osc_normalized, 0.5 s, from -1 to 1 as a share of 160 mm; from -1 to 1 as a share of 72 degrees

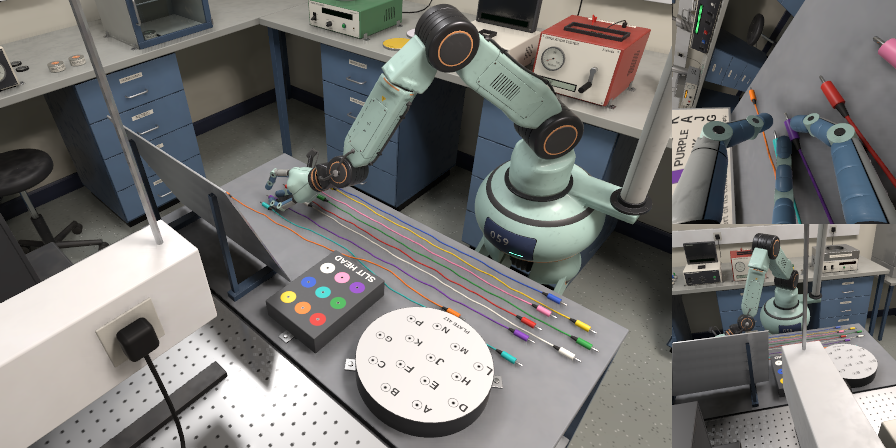R 431 -476 24, 26 -82 -51, -16 48 -86, 22, tips 0 -23 147, 15 8 146, -15 9 146. Base. Camera 1043 399 766, -53 -57 -63, -70 71 -4

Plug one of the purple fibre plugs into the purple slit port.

[-0.043, -0.003, -0.025, 0.000, 0.000, 0.000, 0.70, 0.000, 0.000, 0.000, 0.000, 0.000, 0.000, 0.000, 0.000, 0.000, 0.000, 0.000, 0.000]
